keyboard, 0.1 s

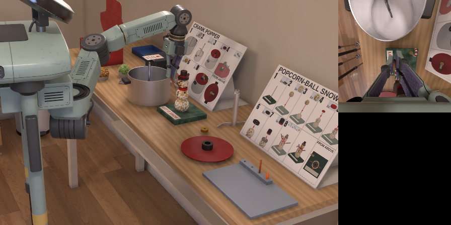R 36 756 1983, -12 99 3, 87 9 49, 4. Base. Camera 914, 2 42 91, 100 -4 0

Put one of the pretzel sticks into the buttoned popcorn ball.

> d2 w3 x4
